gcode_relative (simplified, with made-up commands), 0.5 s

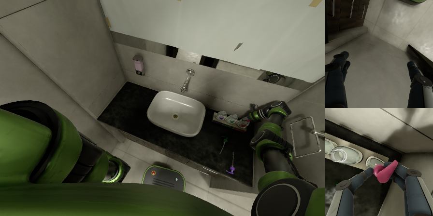R 642 -517 141, 26 -12 -96, 29 -93 20, 23, tips 0 -20 145, 12 20 146, -12 20 146. L 134 592 122, 7 19 -98, -98 -19 -10, 126, tips 0 75 145, 12 -74 147, -12 -74 146. Base. Camera 100 16 955, 51 13 -85, 24 -97 0

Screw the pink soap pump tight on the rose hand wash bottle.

T1 G91 G1 X0.7 Y0.3 Z-0.2 A0.0 B0.2 C-18.8 S5.8
T1 M100 (thumb) 0.0 14.4 -7.4
T1 M100 (index) 0.0 -10.3 -5.2
T1 M100 (middle) 0.0 -11.3 -5.1
